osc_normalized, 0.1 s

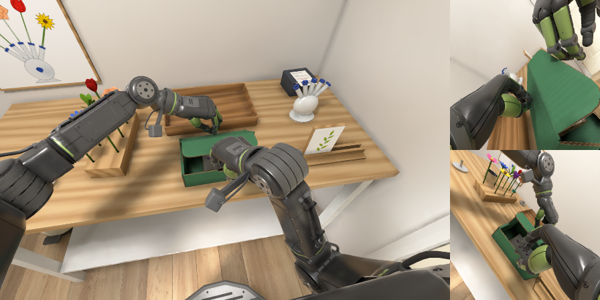R 385 -73 957, 21 2 -98, 91 37 21, 23, tips 15 28 124, 24 65 126, 6 66 125, -10 40 66, -21 39 59. L 545 -68 944, 13 -31 -94, 7 95 -31, 0, tips 15 -43 124, 24 -51 125, 6 -51 125, -10 -41 60, -21 -40 55. Base. Camera 98 -15 1385, 63 -13 -77, -20 -98 0

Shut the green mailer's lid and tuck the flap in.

[0.003, -0.017, 0.016, 0.010, 0.019, -0.016, 0.53, 0.000, 0.000, 0.000, 0.000, 0.000, 0.000, 0.000, 0.000, 0.000, 0.000, 0.000, 0.000, 0.000, 0.000, 0.000, 0.000, 0.000, 0.000, 0.000, 0.000, 0.000, 1.00, 0.000, 0.000, 0.000, 0.000, 0.000, 0.000, 0.000, 0.000, 0.000, 0.000, 0.000, 0.000, 0.000, 0.000, 0.000, 0.000, 0.000, 0.000]
